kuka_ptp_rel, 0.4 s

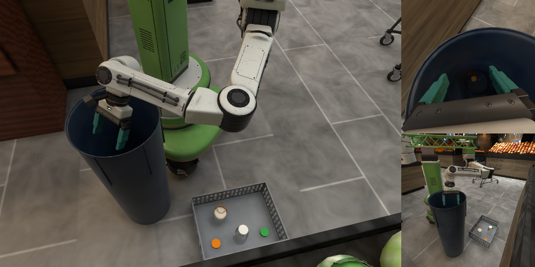R joints 68 85 83 101 -54 -89 106, 96 -526 697, -3 -55 -83, -100 6 0, 94. Torso joints 107. Camera 597 -784 1386, -31 50 -81, 85 53 0

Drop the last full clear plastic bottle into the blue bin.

PTP_REL {A1 -0.16, A2 0.36, A3 0.04, A4 0.66, A5 -0.28, A6 -0.50, A7 -0.92}
SET_torso({t1 2.7})
